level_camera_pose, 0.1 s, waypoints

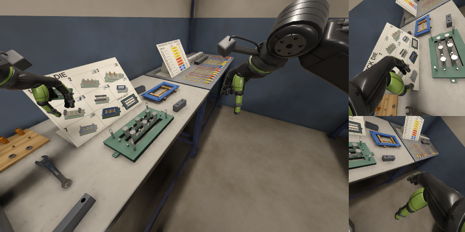R 183 211 350, 0 100 0, 0 0 100, 96, tips 15 -12 123, 21 106 124, 4 106 125, -13 107 122, -28 104 102. L -365 232 332, 4 100 1, -3 1 -100, 34, tips 15 -22 124, 24 -71 126, 6 -71 125, -10 -40 66, -22 -39 59. Base. Camera 441, 0 62 78, 100 0 0
R546553337500600500500500600096t500500500i500500500m500500500r500500500l500500500 L409558333504600501497501400034t500500500i500500500m500500500r500500500l500500500 B500500500

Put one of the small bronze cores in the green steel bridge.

R546553338 L392558330504600501499501400034l500500499
